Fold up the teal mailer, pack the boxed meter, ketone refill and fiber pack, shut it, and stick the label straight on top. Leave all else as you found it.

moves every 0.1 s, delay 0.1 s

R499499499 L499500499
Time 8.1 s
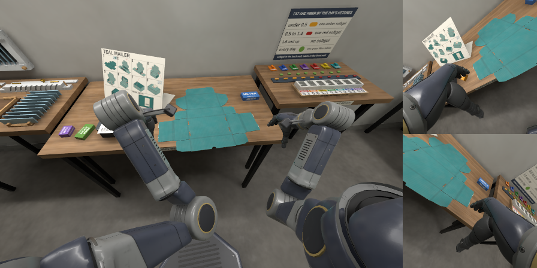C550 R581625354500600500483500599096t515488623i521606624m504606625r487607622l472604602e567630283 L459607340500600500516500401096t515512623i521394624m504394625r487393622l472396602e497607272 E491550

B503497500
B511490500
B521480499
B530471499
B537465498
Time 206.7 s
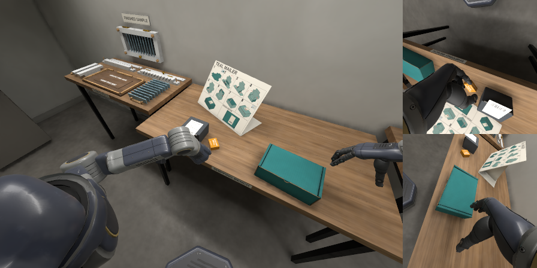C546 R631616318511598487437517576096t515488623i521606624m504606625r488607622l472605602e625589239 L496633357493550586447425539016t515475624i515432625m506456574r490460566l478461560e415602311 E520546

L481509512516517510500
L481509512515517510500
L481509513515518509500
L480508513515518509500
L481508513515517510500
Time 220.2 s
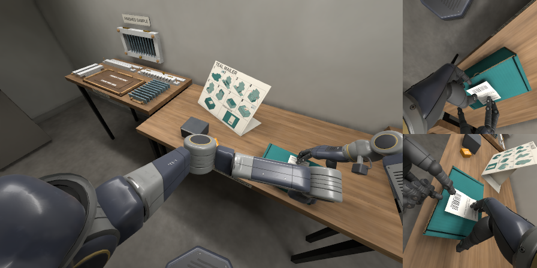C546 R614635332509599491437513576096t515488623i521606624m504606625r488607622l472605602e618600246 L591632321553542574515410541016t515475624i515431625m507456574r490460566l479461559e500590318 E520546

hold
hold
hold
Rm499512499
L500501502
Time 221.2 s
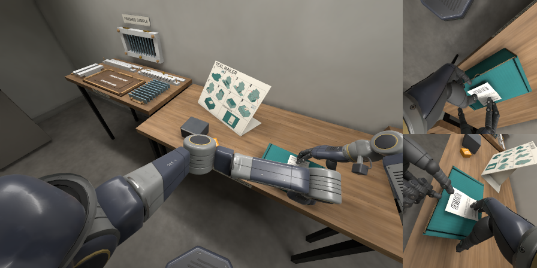C546 R614635332509599491437513577096t515488623i521606624m504607625r488607622l472605602e618600246 L590632321553542574515410541016t515475624i515432625m507456574r490460566l479461559e500590318 E520546

R498509500 L499499500
R496500497 L494496493
R493492493 L487492486
R487491484m500505499 L479489482501500499500
R483495476m500494501e501506483 L474485481502500498500
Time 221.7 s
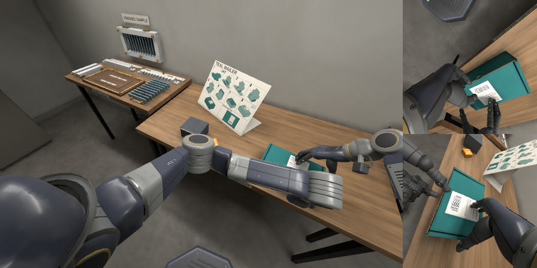C546 R612633329510599488437516576096t515488623i521606624m504617624r488607622l472605602e618600245 L586630316553542574515410541016t515475624i515432625m507456574r490460566l479461559e498590317 E520546

R487505482m500491501e499507486 L474485484504500497500
R495511493m500491501 L476488490504500497500
R498512500 L481491496503500498500
R500511500 L486493498502500499500e493497506
Rm500498501 L493497499502500499500
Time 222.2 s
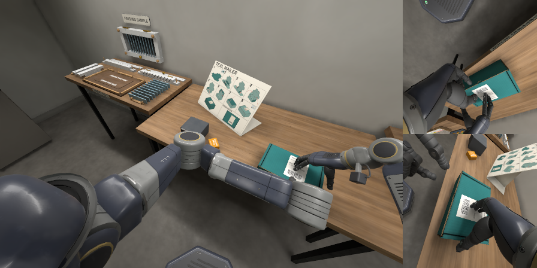C546 R608635324511599488437516576096t515488623i521606624m504608624r488607622l472605602e618603240 L576623310555536575511407536016t515475624i515432625m507456574r490460566l479461559e493591322 E520546

L498499500
R501509499 L500500500
R500507498m500498502
R498498495m500498503
R494489490m500498503
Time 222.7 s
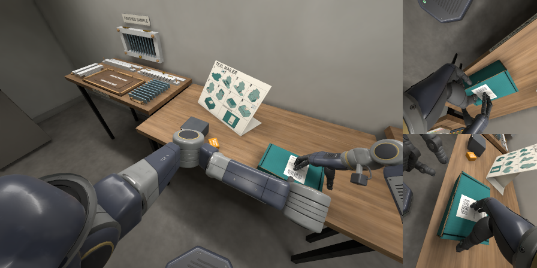C546 R608635324510599490437514576096t515488623i521606624m504608624r488607622l472605602e618604239 L574622310555534576510407534016t515475624i515432625m507456574r490460566l479461559e492590323 E520546

R487490482
R483496477m500500499
R487506483m500501499
R495512494e497505494
R499512500
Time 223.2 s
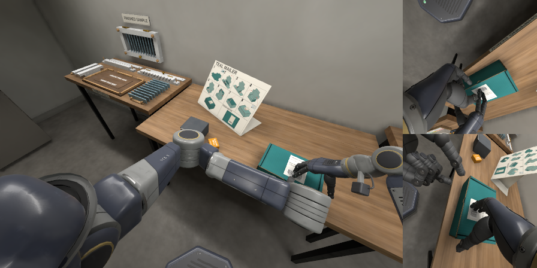C546 R602634316511599487437517576096t515488623i521606624m504606626r488607622l472605602e617607234 L574622310555534576510407534016t515475624i515432625m507456574r490460566l479461559e492590323 E520546

R500510500
hold
Rm499503501
Rm499504501
hold
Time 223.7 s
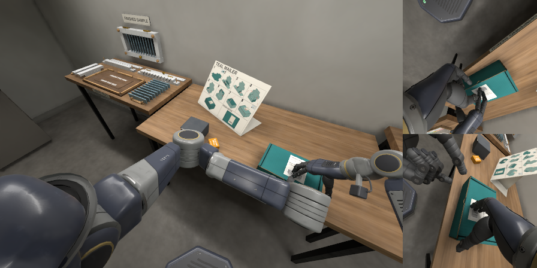C546 R603635316510599490437514576096t515488623i521606624m505604625r488607622l472605602e616608233 L574622310555534576510407534016t515475624i515432625m507456574r490460566l479461559e492590323 E520546

R500506499m499505501 Lt500504500i500496500
R500498499m499506501 Lt500513500i500488500
R501487499m499506501 Lt500515500i500485500
R506475496
R512467488m500498500
R520468481
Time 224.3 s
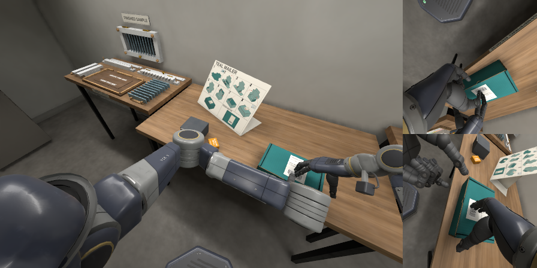C546 R604630315511599487437517576096t515488623i521606624m503610626r488607622l472605602e618605233 L574622310555534576510407535037t515488624i515417626m507456574r490460566l479461559e491590322 E520546

R527472476m501497500e510484486
R530475475e510484484
R530477477m500499500e508485486
R526479479
R522481481e507483487
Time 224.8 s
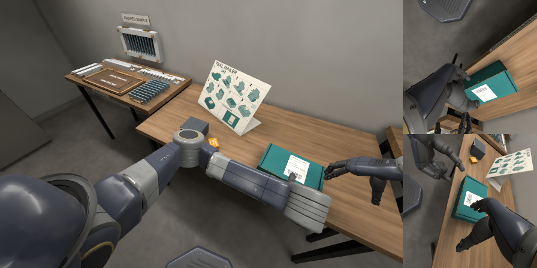C546 R618615303511599487437517576096t515488623i521606624m504607626r488607622l472605602e623596226 L574622310555534576510407534039t515490624i515416625m507456574r490460566l479461559e491590323 E520546

R518484484e508480486
R514487487e506484489
R508492492
hold
hold
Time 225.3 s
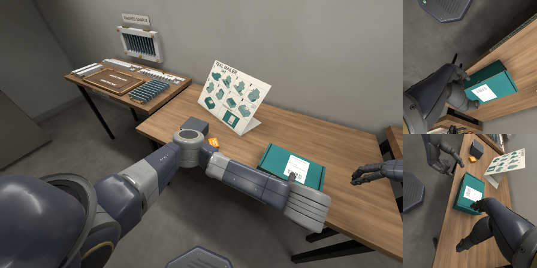C546 R628607296511599487437517576096t515488623i521606624m504606626r488607622l472605602e626589220 L574622310555534576510407534039t515490624i515416625m507456574r490460566l479461559e491590323 E520546

hold
hold
hold
L498499498
hold
hold
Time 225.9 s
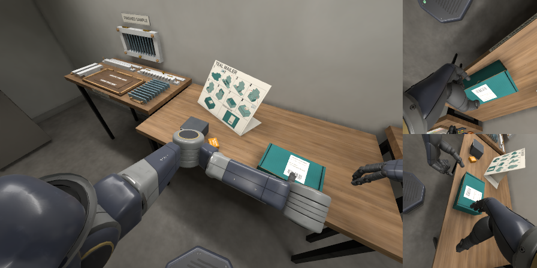C546 R628607296511598487437517576096t515488623i521606624m504606626r488607622l472605602e626589220 L573622310555534576510407534039t515490624i515416625m507456574r490460566l479461559e491590323 E520546

hold
hold
hold
hold
hold
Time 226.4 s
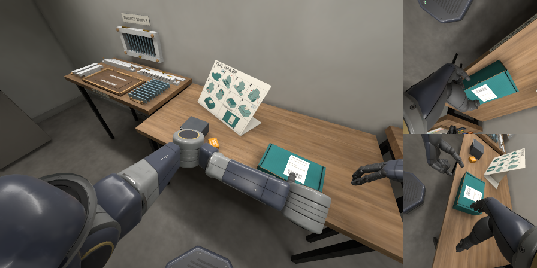C546 R628607296511598487437517576096t515488623i521606624m504606626r488607622l472605602e626589220 L573622310555534576510407534039t515490624i515416625m507456574r490460566l479461559e491590323 E520546

hold
hold
hold
hold
hold
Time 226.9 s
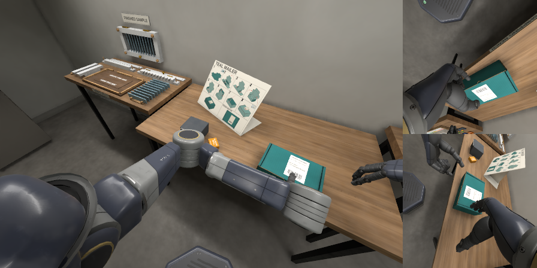C546 R628607296511598487437517576096t515488623i521606624m504606626r488607622l472605602e626589220 L573622310555534576510407534039t515490624i515416625m507456574r490460566l479461559e491590323 E520546

done
